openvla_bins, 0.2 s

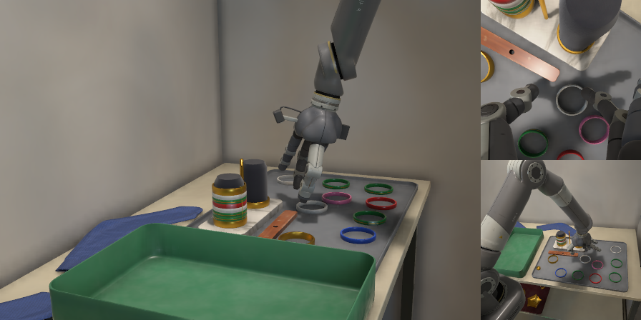R 134 55 1236, -24 94 23, -5 -24 97, 68, tips 0 -48 176, 30 118 163, 0 44 178, -30 118 163. Camera 433, -2 -97 -25

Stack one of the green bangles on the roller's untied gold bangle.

164 129 115 129 147 115 119 128 128 128 128 128 127 128 128 128 128 128 127
